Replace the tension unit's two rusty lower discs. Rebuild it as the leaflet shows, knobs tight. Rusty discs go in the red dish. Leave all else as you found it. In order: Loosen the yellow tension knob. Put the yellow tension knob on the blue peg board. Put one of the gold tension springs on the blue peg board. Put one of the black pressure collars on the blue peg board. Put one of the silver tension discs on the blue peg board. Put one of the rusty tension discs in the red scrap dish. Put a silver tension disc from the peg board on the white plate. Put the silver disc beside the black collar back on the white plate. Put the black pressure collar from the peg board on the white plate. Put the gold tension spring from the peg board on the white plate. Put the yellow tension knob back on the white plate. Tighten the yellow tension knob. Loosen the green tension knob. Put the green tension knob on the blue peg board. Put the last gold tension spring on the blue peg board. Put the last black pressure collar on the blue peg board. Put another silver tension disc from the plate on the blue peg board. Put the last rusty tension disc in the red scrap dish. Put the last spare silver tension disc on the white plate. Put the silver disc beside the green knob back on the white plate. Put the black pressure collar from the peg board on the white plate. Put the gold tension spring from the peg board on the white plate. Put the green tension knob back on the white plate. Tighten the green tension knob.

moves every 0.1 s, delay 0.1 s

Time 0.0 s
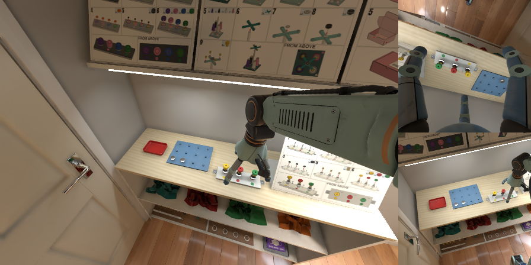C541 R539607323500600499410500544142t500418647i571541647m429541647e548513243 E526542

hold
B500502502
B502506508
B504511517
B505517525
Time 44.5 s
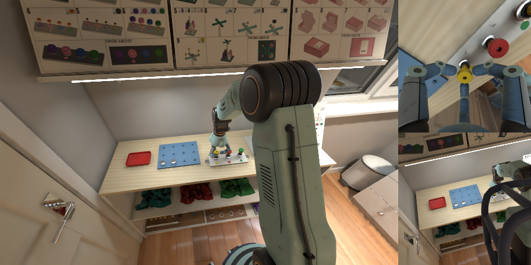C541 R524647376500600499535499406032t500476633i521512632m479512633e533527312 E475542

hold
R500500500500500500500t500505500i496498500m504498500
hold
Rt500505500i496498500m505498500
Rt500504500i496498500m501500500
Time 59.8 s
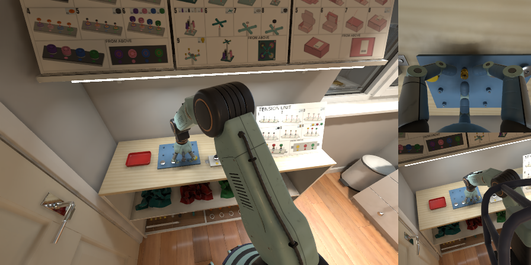C541 R479658375500600500408500538031t500476632i520512632m480512632e511539317 E475542

R503472500
R508468500
R516469501
R529476502
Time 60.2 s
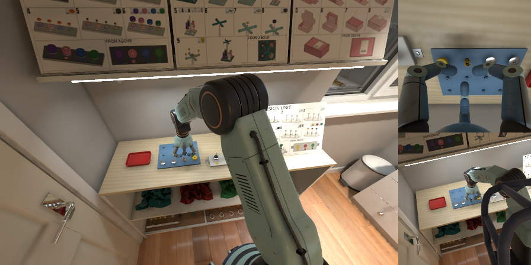C541 R482645375500600500408500538031t500476632i520512632m480512632e515533313 E475542

R540483502
R547491502
R550497503
R551500503500500499500
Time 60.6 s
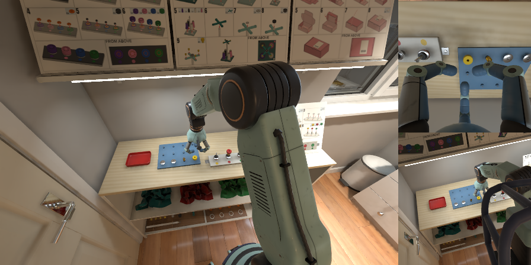C541 R503639375499600500408499538031t500476632i520512632m480512632e526526308 E475542

R548501502
R541503502
R533507502
R522518501
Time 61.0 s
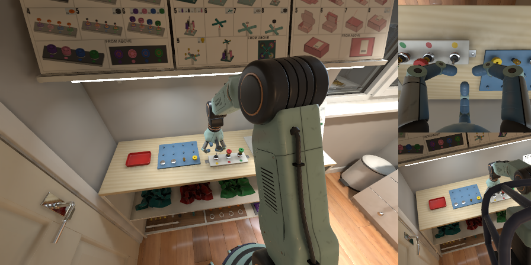C541 R521641376499600500408500538031t500476632i520512632m480512632e532524308 E475542

R511527501
R504530500
R500527500
R499519500
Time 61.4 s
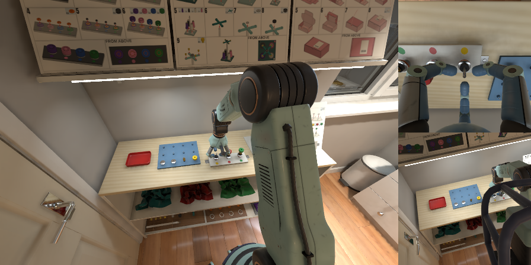C541 R524651376500600500408500538031t500476632i520512632m480512632e533528313 E475542

R500512500
R500505500
R500502500
hold
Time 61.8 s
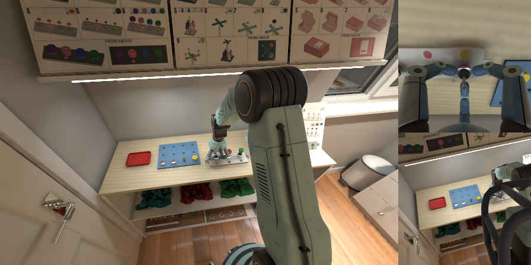C541 R524656376500600500408500538031t500476632i520512632m480512632e532531316 E475542

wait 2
Rt500506500i496498500m504498500
hold
Rm504498500
Rt500503500i496498500m504497500
Rt500503500i496498500m504497500
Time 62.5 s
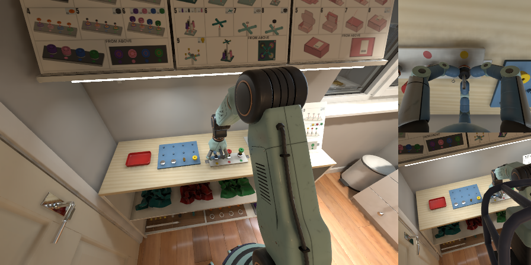C541 R524656376500600500408500538022t500482632i517510632m483510632e532531316 E475542

Rt500503500i496498500m504497500
Rt500498500i496497500m504498500
Rt500500499i499499499m501499499
Rt500503498i497498497m504498497
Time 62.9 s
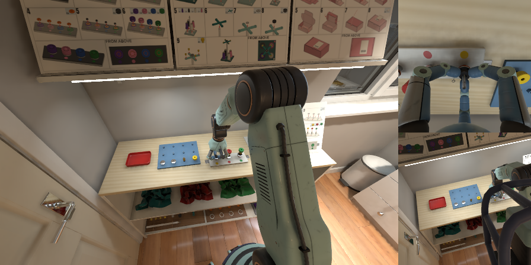C541 R524656376500600500408500538017t500482633i514508633m487507633e532531316 E475542

hold
R500497500t500504498i496498497
R500492500i496498498
R500487500m504498498
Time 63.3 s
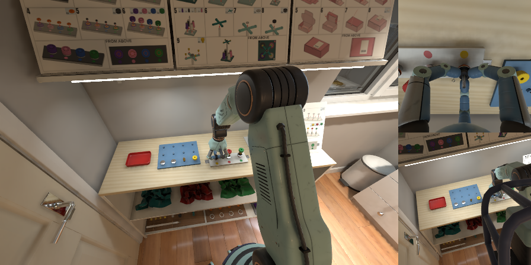C541 R524655376500600500408500538015t500484632i513508632m487507632e532530316 E475542

R500483500
R500482500i497497498
R500481500
R498480501
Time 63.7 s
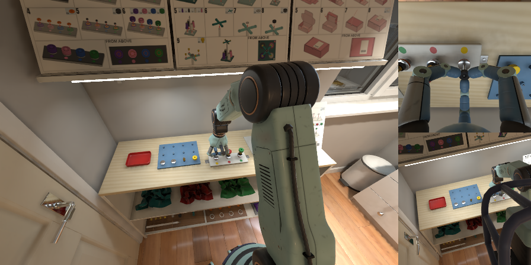C541 R524647376500600500408500539015t500484632i513508632m487507632e533526311 E475542

R495479502
R488482505
R478488510
R468496515
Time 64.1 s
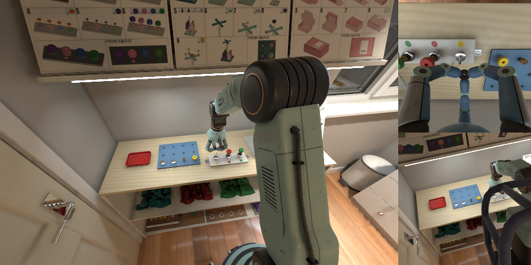C541 R520639378500600500408500539015t500484632i514508632m487507632e532525309 E475542

R460499519
R457502520
R457507519
R462515517t500503499m503497498
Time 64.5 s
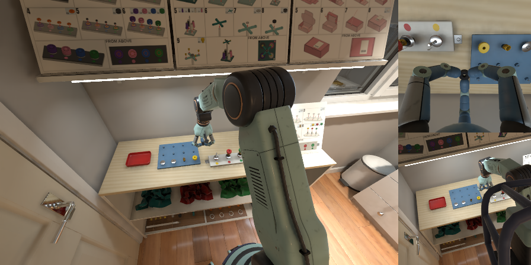C541 R503640386501600500408501539015t500484632i514508632m487507632e526530314 E475542

R472524513
R483529508
R491529504
R497522502
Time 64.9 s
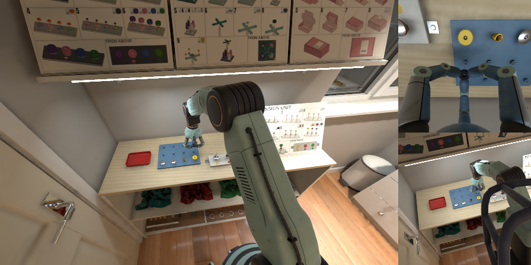C541 R492650391501600500408501538015t500484633i513508632m487507632e519540322 E475542

R499514500
R500507500
R501503500
hold
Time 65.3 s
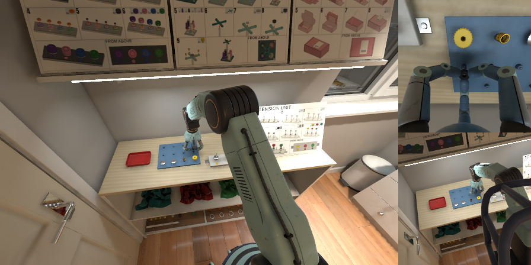C541 R492656391500600500408500538015t500484633i513508632m487507632e517544324 E475542

R500500500
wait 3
R500504500
R501508500
R501509500
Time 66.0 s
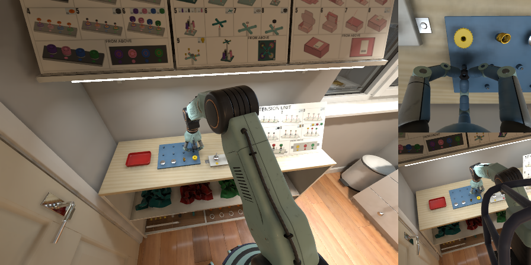C541 R492656391500600500408500538015t500484633i513508632m487507632e517544324 E475542

R500507500
R500506500
R500504500
R500503500
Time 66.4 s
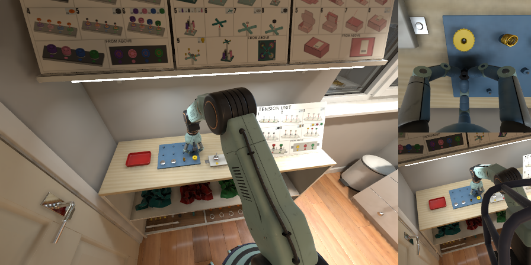C541 R492660391500600500408500538015t500484633i513508632m487507632e517546326 E475542

hold
hold
hold
Rt500502499i498499499m502499499
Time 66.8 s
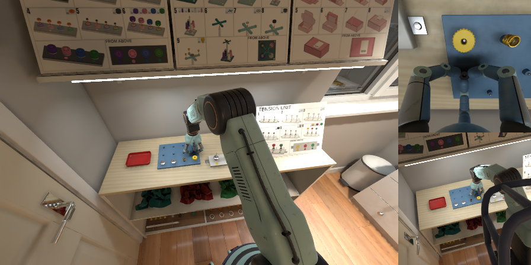C541 R492660391500600500408500538015t500484633i513508632m487507632e517546326 E475542

Rt500500499i499500500m501500500
Rt500498500i502501500m498501500
Rt500496500i504502500m496502500
Rt500490501i509505500m490506500
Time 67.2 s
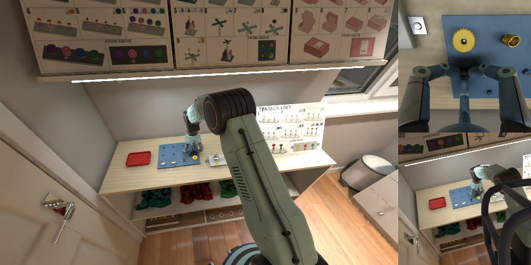C541 R492660391500600500408500538018t500482632i515509632m486508632e517546326 E475542

Rt500491500
Rt500495500m494504500
hold
hold
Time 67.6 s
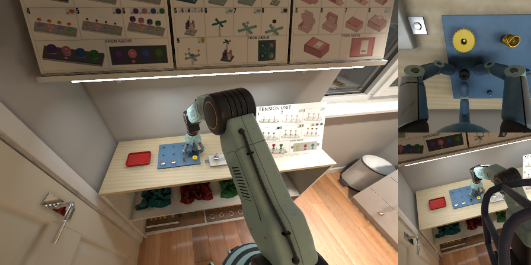C541 R492660391500600500408500538037t500473633i523513632m477513632e517546326 E475542

hold
R500497500
R500491500
R501482500
R502473499
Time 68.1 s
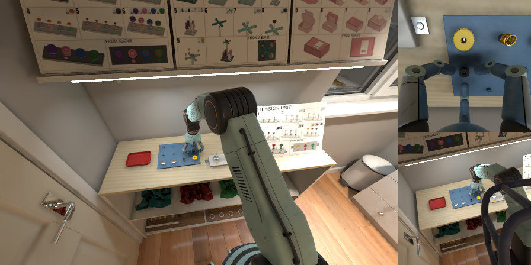C541 R492656391500600500408500538037t500473633i523513632m477513632e517544324 E475542

R507468496
R514467493
R523471490
R534478485
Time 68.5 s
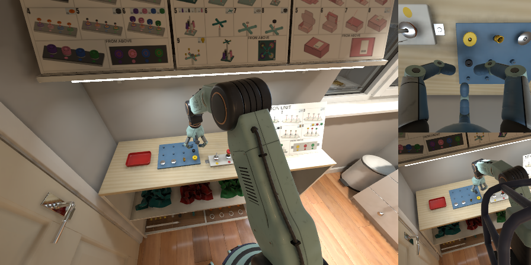C541 R496644389500600501408500538037t500473633i523513632m477513632e520537320 E475542

R542486481
R545494479
R542501480
R536506483
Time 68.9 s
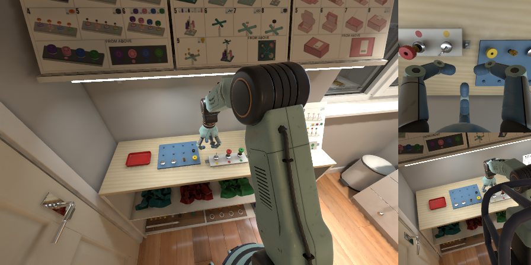C541 R514639381500600501408499538037t500473633i523513632m477513632e529528312 E475542

R526514488
R515524493
R506531498
R501532499
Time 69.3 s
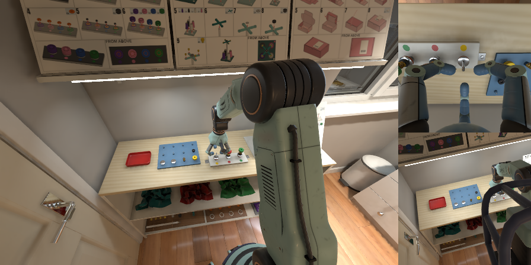C541 R524649376500600500408500538037t500473633i523513632m477513632e533527312 E475542

R500526500
R500516500
R500509500
hold
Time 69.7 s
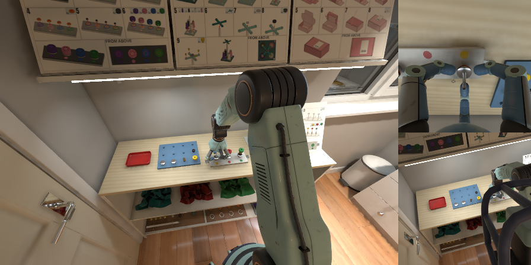C541 R524656376500600500408500538037t500473633i523513632m477513632e532531316 E475542

hold
R500500500
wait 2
Rt500506500i496498500m504498500
hold
Rt500505500i496498500m504498500
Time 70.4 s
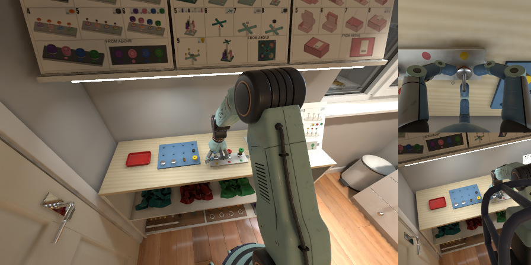C541 R524657376500600500408500538033t500476633i521512632m478512632e532531317 E475542

Rt500503500i496498500m504498500
Rt500500499i496498500m504498500
Rt500498499i496498500m504497500
Ri496497500m504497500
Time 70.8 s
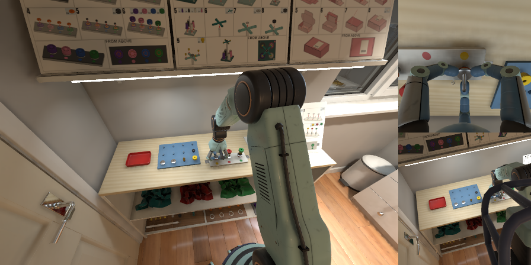C541 R524657376500600500408500538024t500479632i517510633m483510633e532531317 E475542

Rt500501500i499499499m501499499
Rt500503499i497498498m503499498
Rt500504499i496498497m504498497
Rt500504499
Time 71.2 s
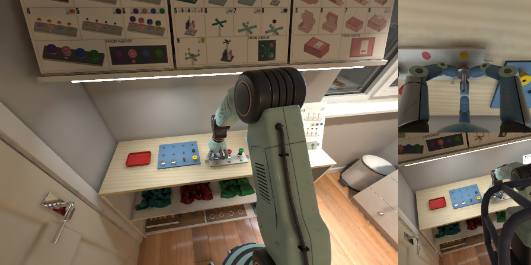C541 R524657376500600500408500538022t500479632i516509632m485509632e532531317 E475542

Ri496497498
R500498500
R500493500
R500487500
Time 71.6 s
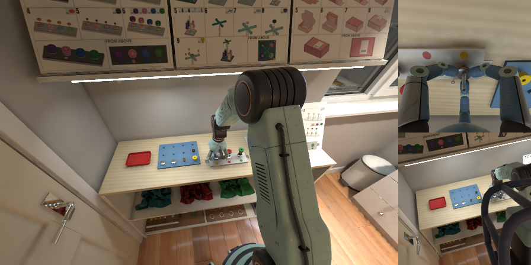C541 R524656376500600500408500538022t500479633i515509632m485509632e532531316 E475542

R500483500
R500481500
R500481500
R499480501
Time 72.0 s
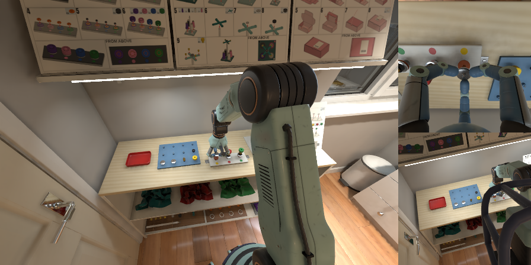C541 R524649376500600500408500539022t500479633i515509632m485509632e533528313 E475542

R498479502
R493480506
R485486513
R475492521
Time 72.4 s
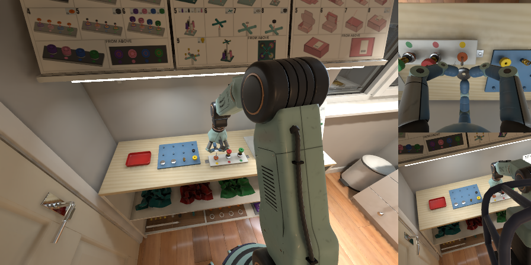C541 R521640378500600500408500538022t500479633i515509632m485509632e533525309 E475542

R468498527
R463499532
R462500533
R462503533
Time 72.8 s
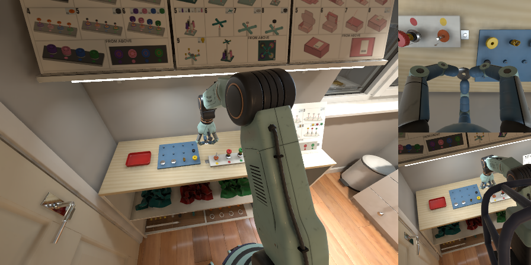C541 R508639390501600500408501539022t500479633i515509632m485509632e527532316 E475542

R463507532t500504497m503498498
R468514527
R476523521
R485529513
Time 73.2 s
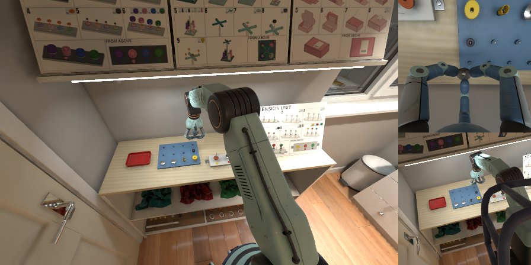C541 R493643403501600499408501539022t500479632i515509632m485509632e520546326 E475542

R493529507
R497523503501500501500
R499515501
R500508500
